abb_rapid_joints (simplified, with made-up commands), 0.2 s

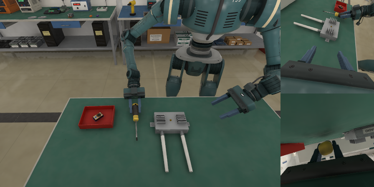R joints -7 53 -23 103 -165 11 33, 485 -305 36, 85 29 -43, -31 95 2, 33. L joints 14 29 -25 110 -114 67 -39, 440 71 103, 26 -74 -62, -94 -33 0, 70. Torso joints 442. Base. Camera 922 -157 591, -70 -19 -69, -25 97 -1
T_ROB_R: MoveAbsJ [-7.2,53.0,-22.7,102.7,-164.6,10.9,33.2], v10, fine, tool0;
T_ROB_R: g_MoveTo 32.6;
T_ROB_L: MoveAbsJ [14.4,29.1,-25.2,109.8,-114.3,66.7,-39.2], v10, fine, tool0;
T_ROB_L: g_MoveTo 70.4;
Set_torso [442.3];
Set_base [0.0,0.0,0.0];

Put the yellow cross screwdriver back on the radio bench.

T_ROB_R: MoveAbsJ [-7.2,52.3,-22.9,102.0,-164.8,10.4,32.8], v20, fine, tool0;
T_ROB_R: g_MoveTo 0.0;
Set_base [0.0,-0.1,0.0];
